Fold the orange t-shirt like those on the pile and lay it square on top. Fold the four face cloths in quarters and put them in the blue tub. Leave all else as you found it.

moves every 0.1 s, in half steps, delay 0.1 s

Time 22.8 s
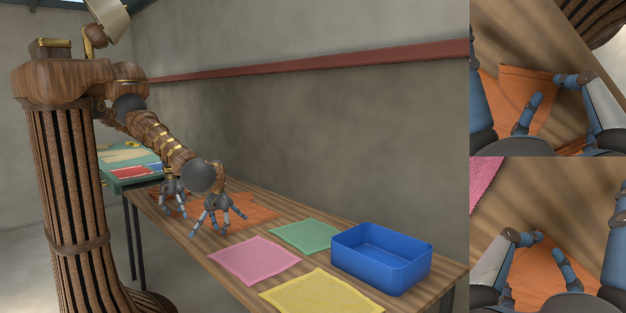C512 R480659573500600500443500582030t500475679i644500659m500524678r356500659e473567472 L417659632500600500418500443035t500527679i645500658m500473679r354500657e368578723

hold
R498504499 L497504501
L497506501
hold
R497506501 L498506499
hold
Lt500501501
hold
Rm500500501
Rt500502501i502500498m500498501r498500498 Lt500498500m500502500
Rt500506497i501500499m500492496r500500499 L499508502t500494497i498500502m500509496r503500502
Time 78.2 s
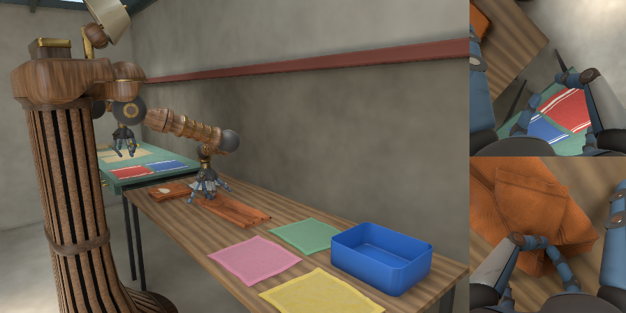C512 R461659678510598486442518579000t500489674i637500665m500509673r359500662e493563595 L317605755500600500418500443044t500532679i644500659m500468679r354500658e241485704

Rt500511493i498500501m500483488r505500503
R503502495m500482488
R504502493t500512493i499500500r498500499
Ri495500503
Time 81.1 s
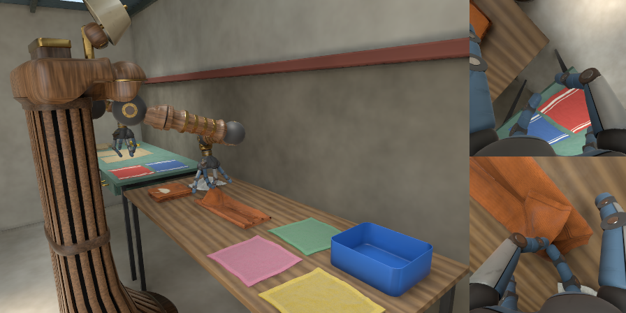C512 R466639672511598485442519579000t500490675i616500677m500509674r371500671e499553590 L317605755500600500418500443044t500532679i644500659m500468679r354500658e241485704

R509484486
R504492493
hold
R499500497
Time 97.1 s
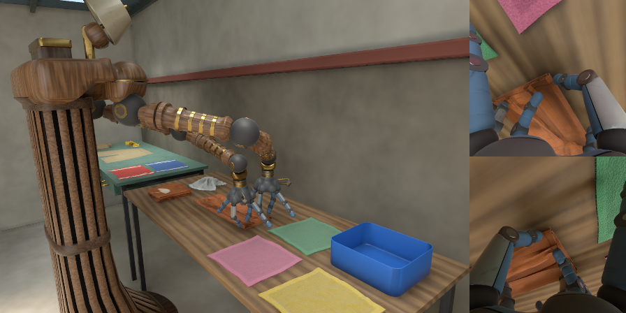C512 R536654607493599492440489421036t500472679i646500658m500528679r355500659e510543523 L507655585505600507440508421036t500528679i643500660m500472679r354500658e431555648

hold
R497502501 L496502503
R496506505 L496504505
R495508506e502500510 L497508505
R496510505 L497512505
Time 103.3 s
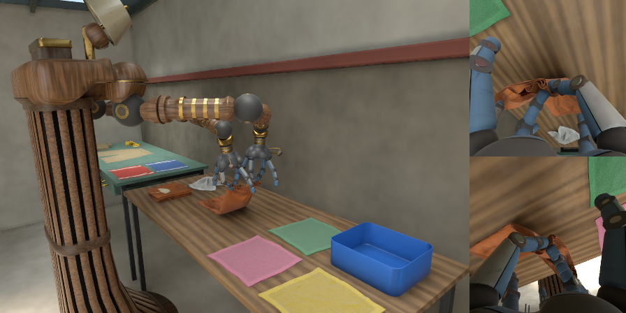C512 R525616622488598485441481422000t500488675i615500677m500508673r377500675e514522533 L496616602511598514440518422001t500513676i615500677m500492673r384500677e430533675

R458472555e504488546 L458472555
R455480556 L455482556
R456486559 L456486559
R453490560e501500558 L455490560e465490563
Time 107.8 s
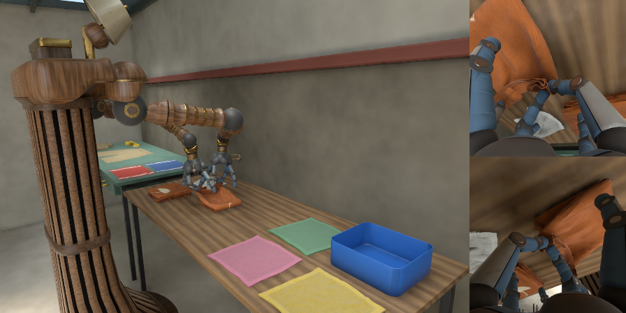C512 R476638688488598485441481422000t500488675i615500677m500508673r377500675e498539600 L447638668511598514440518422001t500513676i615500677m500492673r384500677e376540735

R511460481 L511460483
R513454478 L514454480
R516452477e516472477 L515454474
R520452472e517466475 L518452471
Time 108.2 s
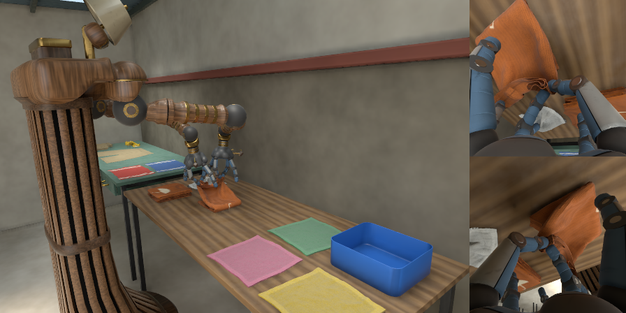C512 R478628684488598485441481422000t500488675i615500677m500508673r377500675e501534596 L450629664511598514440518422001t500513676i615500677m500492673r384500677e379536734

R520452468 L520452468
R525452463 L523452462
R529452459 L527454458e541476475
R532454453 L532456453e546476469
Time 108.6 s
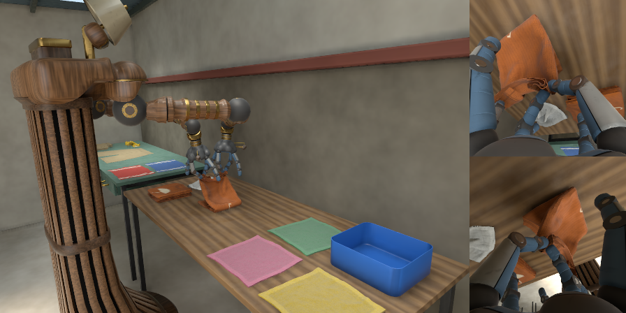C512 R484618677488598485441481422000t500488675i615500677m500508673r377500675e505527588 L455618657511598514440518422000t500513676i615500677m500492673r384500677e386531730

R533458450 L535458450e548482466
R534468448 L536466449e551484460
R537474447 L535476446e549490459
R537482447 L535482446e549494455
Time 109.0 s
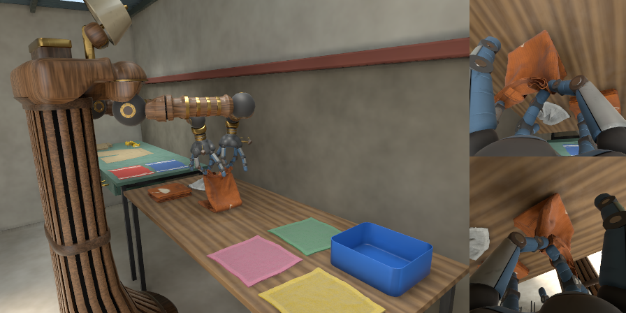C512 R492609666488598485441481422000t500488675i615500677m500508673r377500675e510521576 L463610646510598514440518422000t500513676i615500677m500492673r384500677e397527723

R537488447 L537488447e547498454
R533492450e508490455 L535492450e542502456
R532496453e507490459 L532496453e534506461
R526500459e506496465 L526502459e532502462
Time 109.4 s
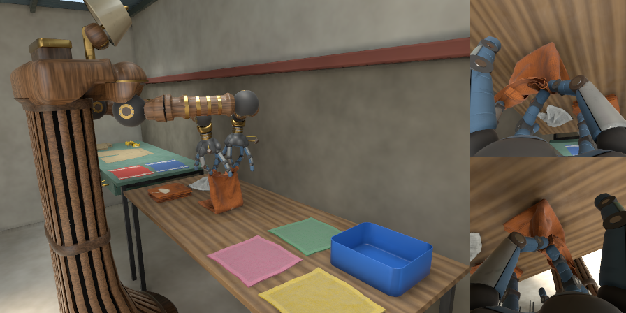C512 R500606655488598485441481422000t500488675i615500677m500508673r377500675e513519565 L471607635510598514440518422000t500513676i615500677m500492673r384500677e407526713

R521510466e504506469 L521510466
R518516473e502506481 L518514473
R512520479 L512520479
R505514489 L505514489
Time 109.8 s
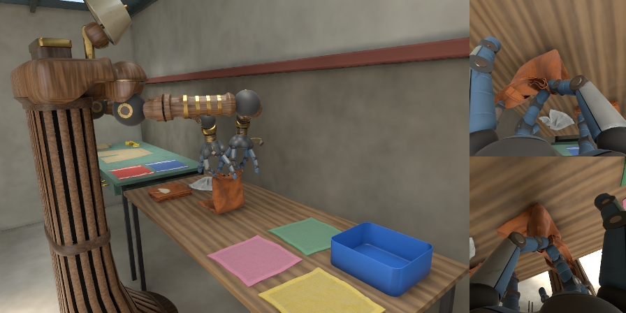C512 R505609648488598485441481422000t500488675i615500677m500508673r377500675e514519557 L476609628510598515440518422000t500513676i615500677m500492673r384500677e414527705

hold
L496500500
hold
hold
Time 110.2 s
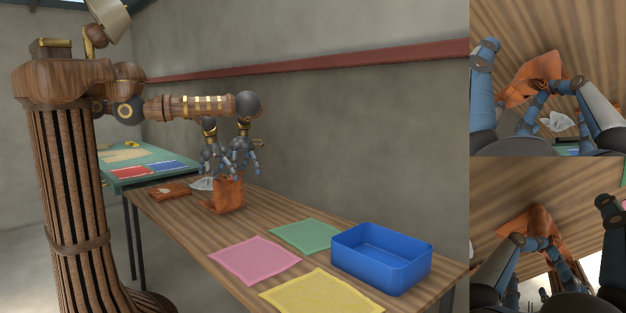C512 R506610647488598485441481422000t500488675i615500677m500508673r377500675e514520556 L477610627511598514440518422000t500513676i615500677m500492673r384500677e414528704

R498500499
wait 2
R492500507 L493500505
R488500516 L488500516
R481500524 L481500524
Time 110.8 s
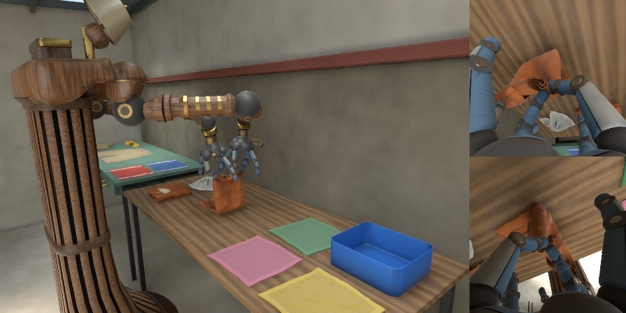C512 R505610648488598485441481422000t500488675i615500677m500508673r377500675e514520557 L476610628511598514440518422000t500513676i615500677m500492673r384500677e414528704

R479500530 L479500530
R477500533 L475500532
R474500536e494500539 L474502536e473492532
R471500537e493496541 L471502537
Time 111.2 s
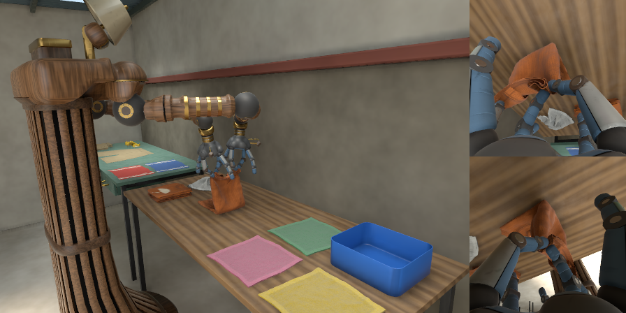C512 R501610655488598485441480422000t500488675i615500677m500508673r377500675e513521563 L472610634511598514440518422000t500513676i615500677m500492673r384500677e409528710

R470502539 L470502539
R469512541 L469512541
R469522541 L469522541
R470532539 L469532541e465510532
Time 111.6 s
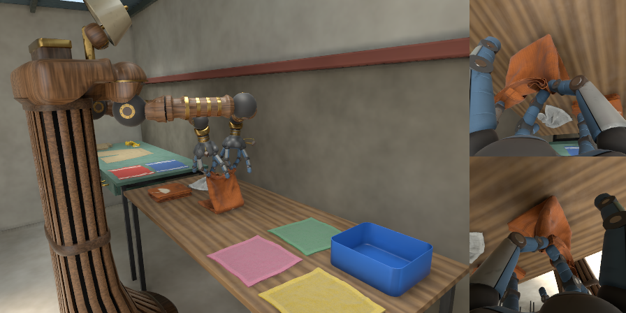C512 R495612664488598484441480422000t500488675i615500677m500508673r377500675e511522572 L466612643511598514440518422000t500513676i615500677m500492673r384500677e402528718

R470538539 L470538539e466510528
R469542536 L471542537
R471544533 L472544535
R473546532e484528537 L475546532
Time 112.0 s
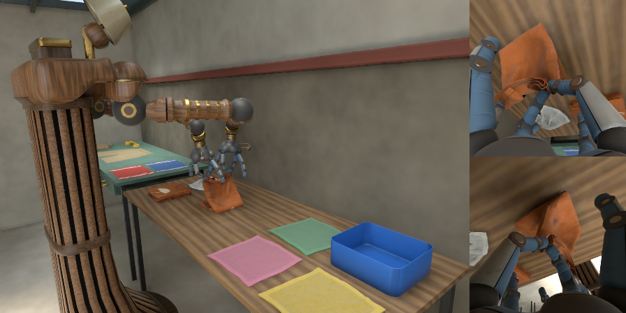C512 R488620672488598484441480422000t500488675i615500677m500508673r377500675e508527581 L460620652511598514440518422000t500513676i615500677m500492673r384500677e394531724

R476548531e483526540 L477548529
R479548525e483528534 L476550526
R480548523e484530528 L480548523
R484550519e484530528 L484548519
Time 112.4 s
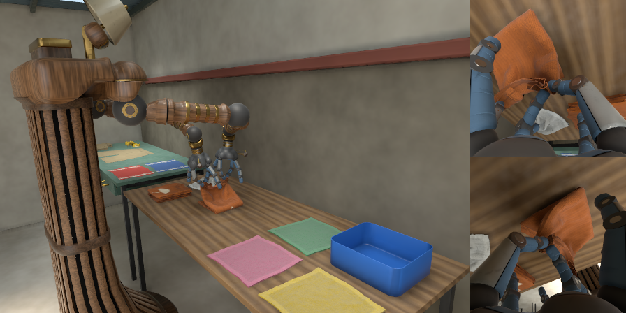C512 R484630678488598484441480422000t500488675i615500677m500508673r377500675e504533589 L455631658511598514440518422000t500513676i615500677m500492673r384500677e388536728

R486550515 L485550517
R489546514 L489546514
R487544514 L488544512e488520503
R490538511 L490540511e489514504
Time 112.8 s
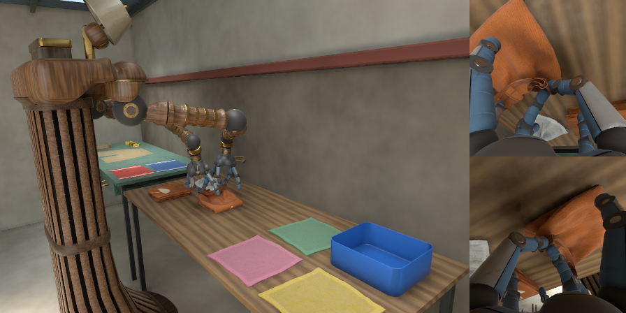C512 R481641682488598484441480422000t500488675i615500677m500508673r377500675e501540594 L452641662511598514440518422000t500513676i615500677m500492673r384500677e384542730

R491536509 L491538509e490518502
R493532505 L492532507e493516501
R494526504 L493526505
R495516502 L496516503
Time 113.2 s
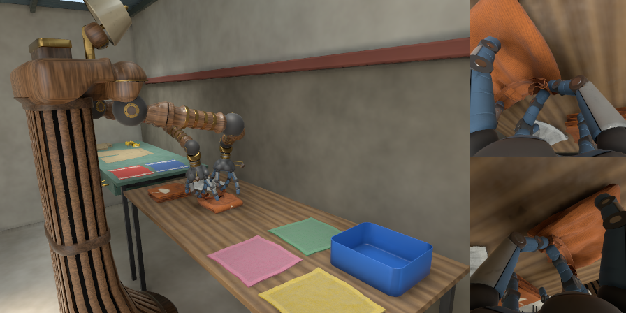C512 R479648684488598484441480422000t500488675i615500677m500508673r377500675e498544597 L451649664511598514440518422000t500513676i615500677m500492673r384500677e382545730

R497506501
hold
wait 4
L501502498
hold
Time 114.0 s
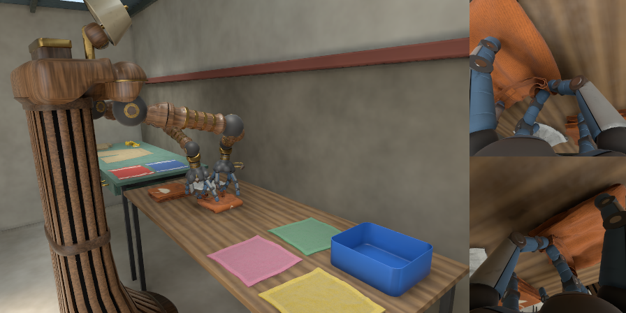C512 R479650685488598485441481422000t500488675i615500677m500508673r377500675e498546598 L450650664511598514440518422000t500513676i615500677m500492673r384500677e381547730

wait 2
L496500498
R499502502t500510494m500487492r494500496 Lt500487492i501500500m500516490
R501502503t500507496m500491495 L496502498t500491495i508500496m500510494r492500496
Rt500505497m500494497 L495502497t500501500i517500491m500498502r483500491
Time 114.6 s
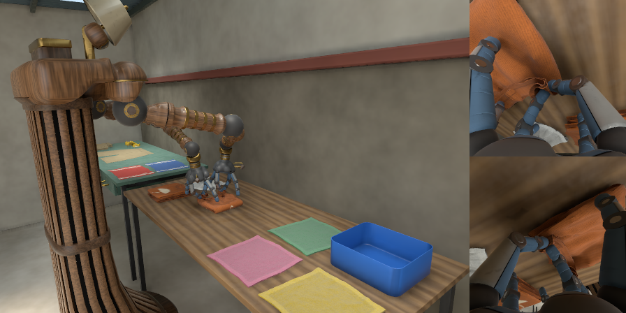C512 R479650685488598485441481422000t500488675i615500677m500508673r377500675e498546598 L450650664511598514440518422001t500513676i616500677m500492673r384500677e381547730

R502500501t500503498i508500497m500498499r491500494 L494500499t500506502i526500484m500489505r472500482
R501500503t500496501i517500491m500506503r482500488 L494500499t500508503i522500486m500486506r477500484
Rt500491503i523500487m500513505r484500489 Lt500509503i515500488m500485505r487500490
R499500502i520500487m500513505r481500485 L495502497t500504501m500493502r494500495
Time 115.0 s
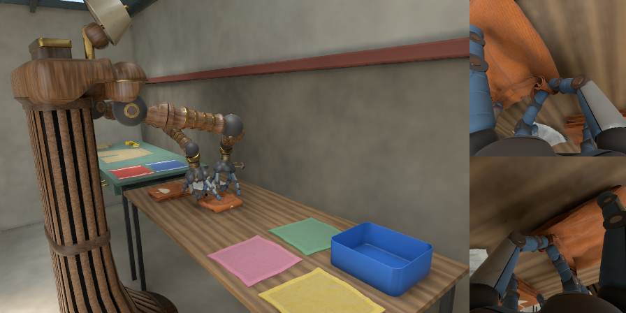C512 R480650686488598485441481422001t500487676i622500674m500508674r372500672e497546599 L449650664511598514440518422013t500518678i640500663m500485677r360500663e381547731

Rt500492502i515500489m500512503r489500491 Lt500503500i504500496m500496500
R499500502t500496501i509500492m500506502r494500495 L495500497i503500497
R501500503t500495501i506500495m500505501r498500498 Lt500504500i503500497m500497500
Rt500497500r499500499 L496500498t500503500
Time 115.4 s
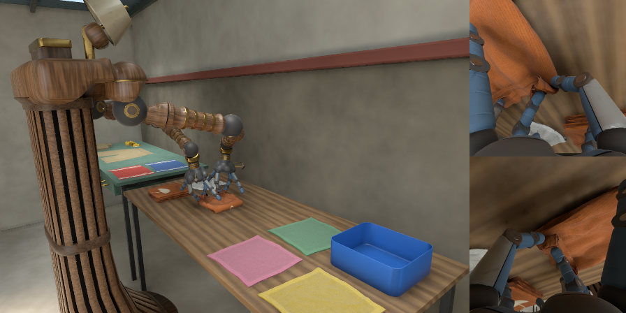C512 R480650686488598485441481422025t500477679i643500660m500522678r355500659e497546599 L449650664511598514440518422026t500523679i642500662m500477679r354500658e381547731

R500496500 L496496498i503500497
R500490500 L496490498i503500497
R500486500m500501500 L496486498i506500494m500499500
R497482501 L496484500i507500494
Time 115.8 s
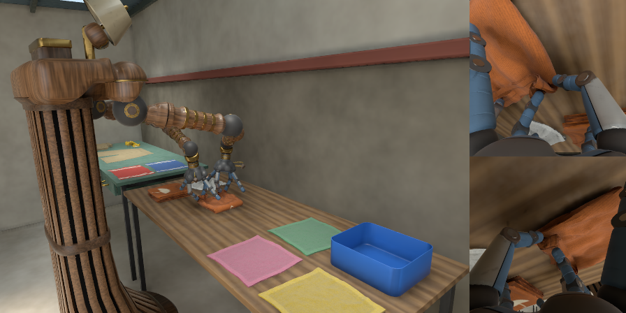C512 R480649687488598485441481422031t500475679i646500657m500525679r354500658e497546599 L448649664511598514440518422031t500526679i639500663m500475679r354500658e380547731

R499480502e501484507 L497482501
R499480502 L498480499i503500497
R497480501 L496478498i503500497e500482504
R499478502 L496480498e500482504
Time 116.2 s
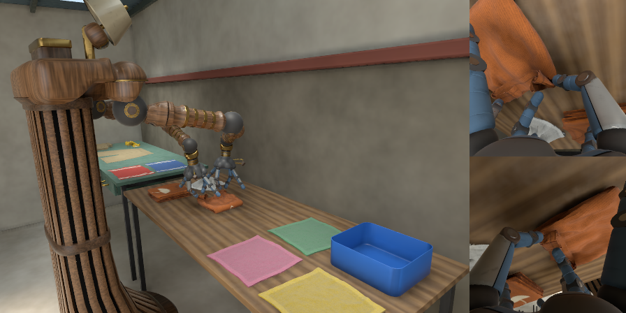C512 R480645687488598485441481422032t500475679i646500657m500526679r354500658e497542600 L448645664511598514440518422032t500526679i644500659m500474679r354500658e380544732

R501478503 L496480500i505500496
R499482502 L496482500
R498486499 L496486498
R498490499 L496490498i501500499
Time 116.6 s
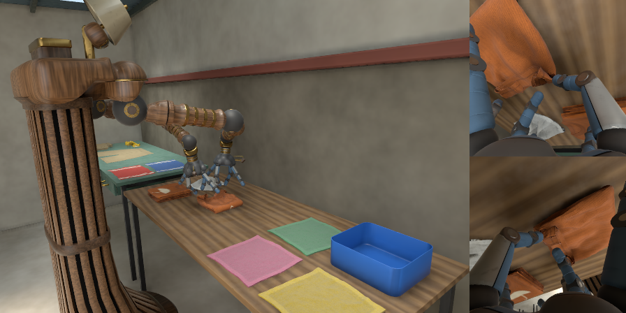C512 R480640688488598485441481422032t500475679i646500657m500526679r354500658e498540600 L447641664511598514440518422032t500526679i645500659m500474679r354500658e379541733

L498494499
R498498499
hold
hold
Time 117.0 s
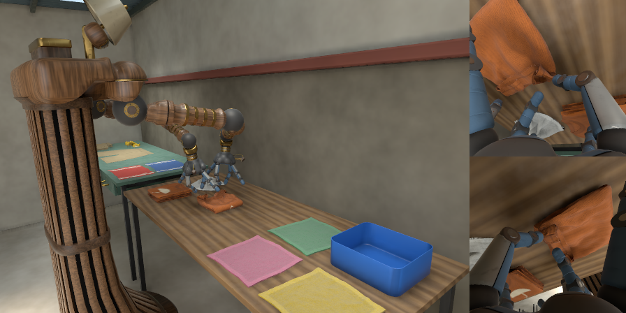C512 R480639688488598485441481422032t500475679i646500657m500526679r354500658e498539599 L447639664511598514440518422032t500526679i646500657m500474679r354500658e379540733

hold
hold
R499502497
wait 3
R500500491t500501500m500497499 L505500494t500498499m500503499
R503502484502500501500t500506497i497500502m500490495r503500502 L512502488502500501500t500493497i497500503m500510495r503500502
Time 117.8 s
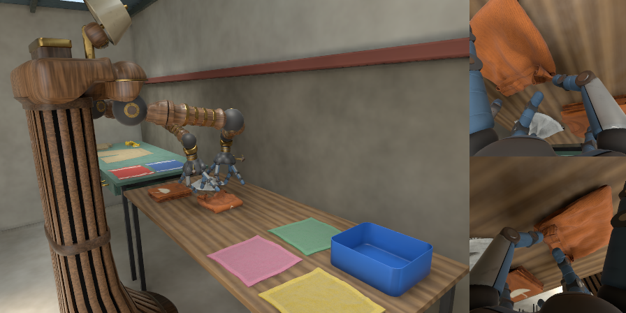C512 R480639688488598485441481422032t500475679i646500657m500526679r354500658e498539599 L447639664511598514440518422032t500526679i646500657m500474679r354500658e379540733

R506504478504500502500t500505500i499500500m500495500r500500499 L517504484t500495500i499500500m500505500r500500499
R505504476504500502500i500500499m500497501r499500499 L520504483503500504500i500500499r499500499e532500480
R506506474504500502500t500501502i502500498m500500503 L521506484505500504500t500499502i502500498m500500503e535498479
R507508472503500504500t500499500m500499500 L524508483t500499500i502500499m500501500e535504475
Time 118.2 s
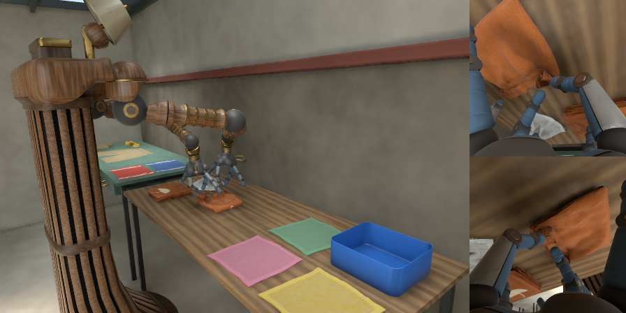C512 R482639684487598487441482421021t500479678i644500658m500520678r355500658e501540594 L451640661509598515440518422021t500521678i644500659m500480678r355500658e384541730

R508512470503500504500t500506497i499500501m500491495r503500503 L523510480504500502500t500493497i498500502m500510495r504500504e532506476
R507514472504500502500t500502500i501500500m500498500r500500501 L523512480504500502500t500498500i499500501m500502500r501500500e533506474
R507516472504500502500t500504498i499500502m500493497r501500501 L522516482t500496498i498500501m500506497r502500501
R509520473t500508496i495500505m500487493r504500503 L520520481503500499500t500492495i494500505m500513493r503500503
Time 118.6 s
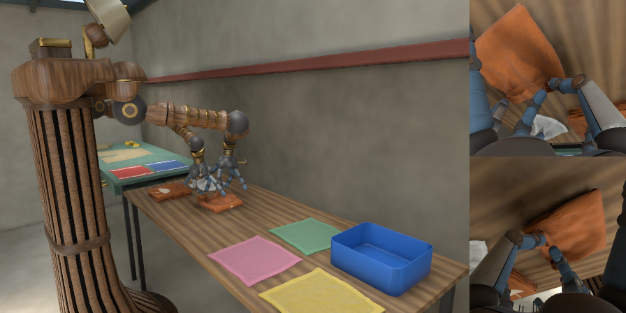C512 R483642678485598489441482421013t500483677i646500658m500515676r355500658e504542587 L456642658507598518440519422012t500516677i644500659m500485676r355500659e392542724

R507524477t500500501i499500500m500502501r500500499e504506487 L518524482t500502501i501500499m500498501r496500497
R504528482t500501500i500500499m500499500r498500498e501508494 L516528486t500499500i500500501m500502499r496500497
R502528487t500504498i498500502m500495497r499500499 L509530491t500496498i494500504m500505497r501500501
R500528496t500497502i505500496m500505503r492500493 L502528496t500491495i492500506m500512493r507500506
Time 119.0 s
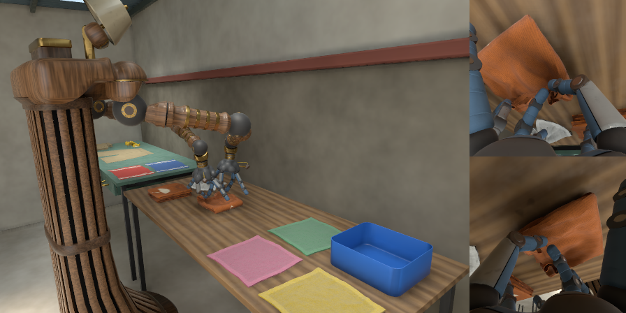C512 R485647673485598490441483421008t500485677i642500661m500512676r360500663e505543583 L460647654507598519440519422008t500515677i643500660m500488676r357500660e396546719

R498526499i505500496m500507504r495500496 L498526499t500494497i492500506m500508496r509500507
R496522500i505500496r495500496 L497526501t500508505i508500494m500489507r495500496
R497520501t500498501r497500497 L497522501i509500493r493500494e499510497
R496518503 L496516503i509500493r492500493e500502500
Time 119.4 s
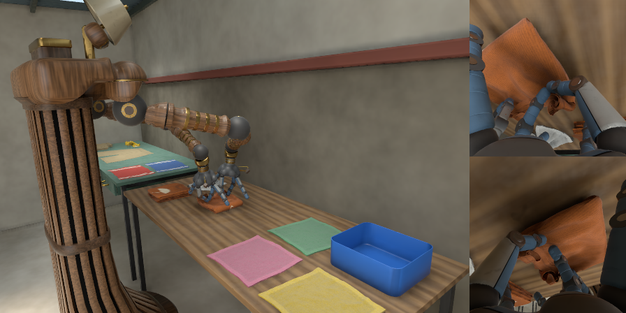C512 R485652673485598490441483421014t500483679i645500659m500516678r356500659e504547583 L461653654507598519440519423000t500511675i637500664m500493673r363500665e396549718

R491510509 L491510509r496500496
R486504515i502500498r497500497 L486504515
R484500519 L484502519m500499500r496500496
R484502519 L484502519
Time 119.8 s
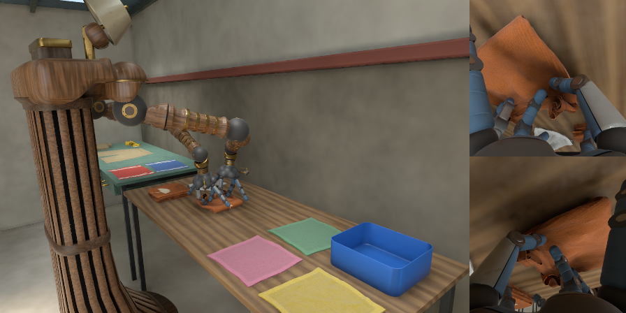C512 R484655675485598490441483421015t500482679i644500659m500517679r357500660e503549585 L459655656507598519440520423015t500518679i646500657m500483679r357500661e395550719

R485502517i503500497 L485502517r497500497
R485500517e490498524 L486502520
R484500519 L486502520
R484502519 L484500519r497500497
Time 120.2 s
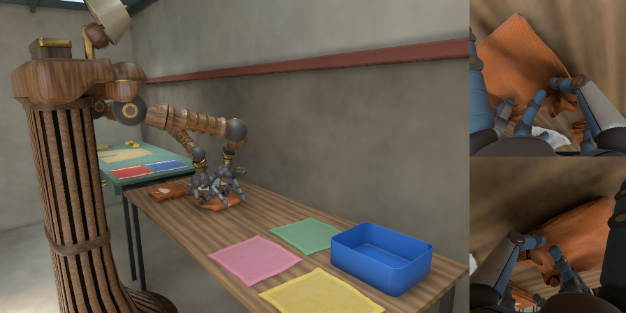C512 R481655679485598490441482421015t500482679i644500660m500517679r357500660e501549589 L456655660507598519440520423016t500518679i646500657m500482679r358500661e391549723

R484502519 L484502519e487492514
R484500519 L485502517r497500497
R485502517 L485502517r497500497
R485502517 L485502517r497500497
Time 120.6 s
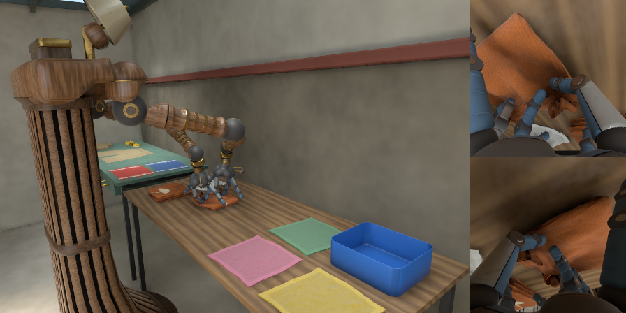C512 R478655683485598490441483421015t500482679i644500660m500517679r357500660e499550593 L453655664507598519440520423016t500518679i646500657m500482679r360500663e388548726

R484502519 L485502517r494500494
R485502517 L484502519r493500494
R485504517e488500521 L484502519
R484502519e487500522 L485502517r497500497
